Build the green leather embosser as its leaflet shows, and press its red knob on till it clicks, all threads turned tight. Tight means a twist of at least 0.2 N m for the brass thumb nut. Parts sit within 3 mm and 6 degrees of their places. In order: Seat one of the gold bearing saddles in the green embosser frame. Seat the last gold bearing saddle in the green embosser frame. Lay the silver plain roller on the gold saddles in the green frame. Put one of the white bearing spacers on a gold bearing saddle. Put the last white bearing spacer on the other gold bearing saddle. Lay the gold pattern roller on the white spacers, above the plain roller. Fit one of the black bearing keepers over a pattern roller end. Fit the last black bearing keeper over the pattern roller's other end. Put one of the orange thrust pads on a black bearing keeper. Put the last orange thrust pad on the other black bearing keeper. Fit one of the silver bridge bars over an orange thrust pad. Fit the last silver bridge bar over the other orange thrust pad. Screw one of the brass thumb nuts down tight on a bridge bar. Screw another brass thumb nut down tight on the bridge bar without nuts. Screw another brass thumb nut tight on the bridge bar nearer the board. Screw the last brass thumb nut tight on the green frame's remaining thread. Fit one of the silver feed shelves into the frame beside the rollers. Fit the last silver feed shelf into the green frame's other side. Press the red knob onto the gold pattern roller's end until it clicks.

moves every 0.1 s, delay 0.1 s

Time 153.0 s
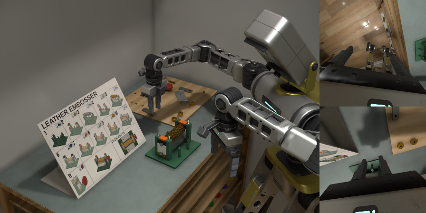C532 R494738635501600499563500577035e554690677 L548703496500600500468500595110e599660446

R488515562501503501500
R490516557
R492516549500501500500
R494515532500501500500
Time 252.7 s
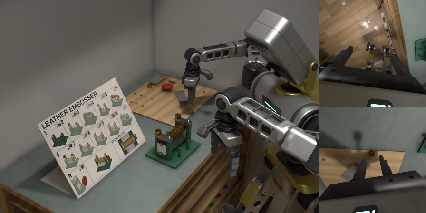C532 R537748666500600500471500404037e606691686 L548703496500600500468500595110e599660446

R500506500
R500503500
hold
hold
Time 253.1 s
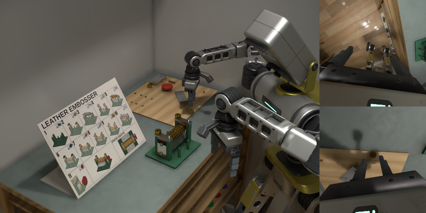C532 R537751667500600500471500404037e606691686 L548703496500600500468500595110e599660446

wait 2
R500512499
R500524499
R500525500
R500519500
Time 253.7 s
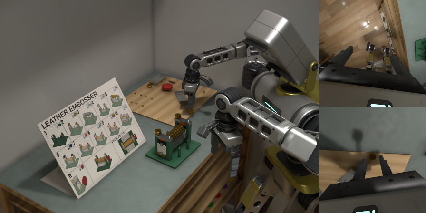C532 R537758666500600500471500404037e605690687 L548703496500600500468500595110e599660446

R500512500
R500507500e500502500
R500503500e502504500
R500501500500500501463
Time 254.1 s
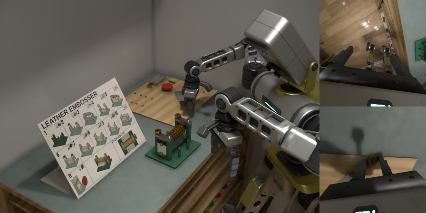C532 R537762666500600500471500404037e604691687 L548703496500600500468500595110e599660446

hold
R500500500500500500500 L500500500
hold
R500498500
R500491499500499500500
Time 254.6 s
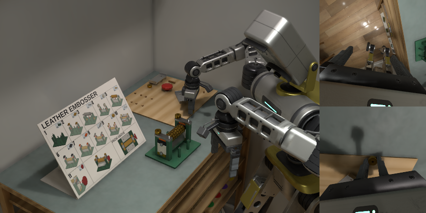C532 R537762666500600500471500404025e605691687 L548703496500600500468500595110e599660446

R500483495500497500500
R498477480500489500500
R495474465500480500500
R494472454500471499500e472501503
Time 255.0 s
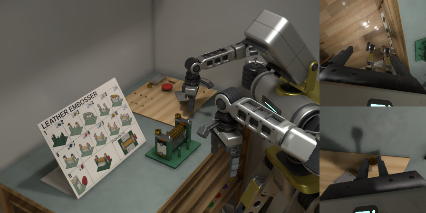C532 R536754660499600500483500401025e602690687 L548703496500600500468500595110e599660446

R493472448500464499500e462502503
R493473446500460500500e455501501
R493474446500458500500
R493473446499458500500
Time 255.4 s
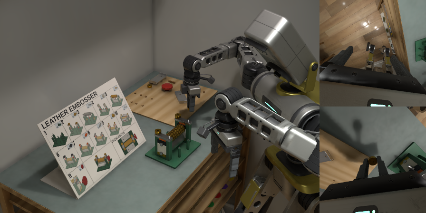C532 R534742638500600501538501407025e583691687 L548703496500600500468500595110e599660446

R493474446499461499500
R494477449500468499500
R494481455500476500500
R495488466499485500500
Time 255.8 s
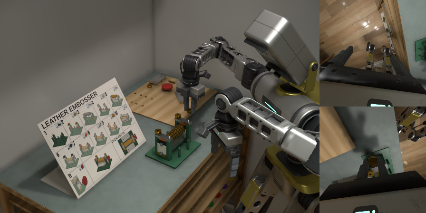C532 R531731615500600501580500440025e557688678 L548703496500600500468500595110e599660446

R497495476499493500500e476494485
R499501488e490495494
R499505496
R500504500500500500500
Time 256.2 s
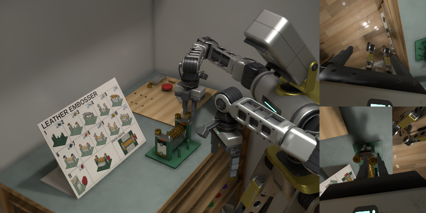C532 R530730606500600500586500449025e550686674 L548703496500600500468500595110e599660446

hold
hold
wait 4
R499503500500498500500
R498506500500497500500
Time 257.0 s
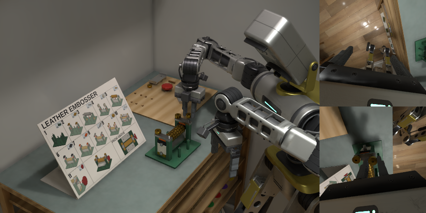C532 R530731606500600500586500449025e550686674 L548703496500600500468500595110e599660446

R499506500500498500500
R500505500
R500505501
R500506501
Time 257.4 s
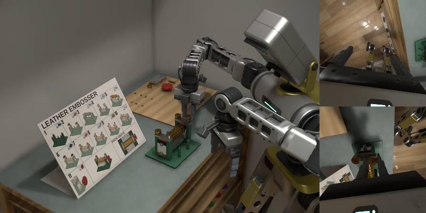C532 R530733606500600500588500452025e551687675 L548703496500600500468500595110e599660446

R500505500
R500504500
R499502500
hold
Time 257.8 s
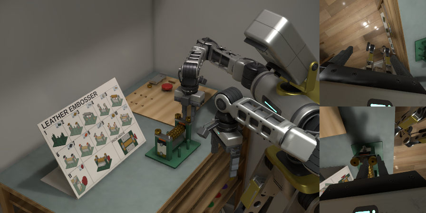C532 R530735606500600500588500452025e551687675 L548703496500600500468500595110e599660446

hold
R499502500500524500500
R499502500500549500500
R499502500500558501500
R499502500500558501500
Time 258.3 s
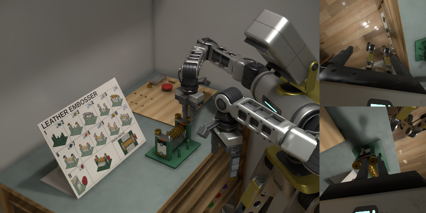C532 R530735606500600500557500418025e551687675 L548703496500600500468500595110e599660446

R499502500500559500500
R499502500500559500500
R499502500500559500500e500498499
R499502500500559500500
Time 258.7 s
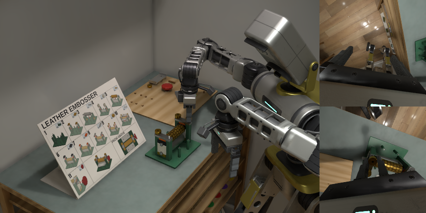C532 R530735606500600500473500404025e551687675 L548703496500600500468500595110e599659446

R499502500500559500500
R499502500500559500500
R499502500500559500500
R499502500500559500500
